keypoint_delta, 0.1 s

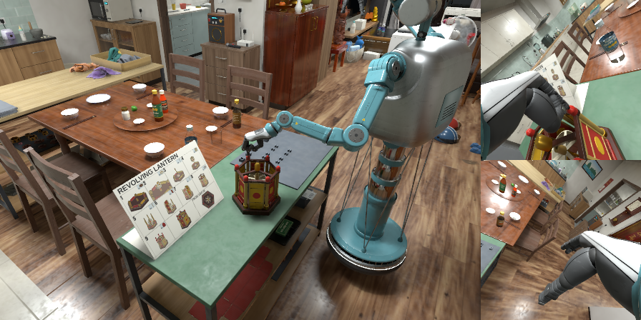R 585 236 1747, 0 100 0, -62 0 78, 96, tips 15 -12 123, 21 106 124, 4 106 125. L 32 717 1128, -25 97 -3, 96 26 13, 0, tips 21 -44 80, 17 -46 124, 6 -43 74. Base. Camera 927, 0 55 83, 100 0 0

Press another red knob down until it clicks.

R501500500 L518484499500501499500501499t500500500i499497501m500500500 B500500500
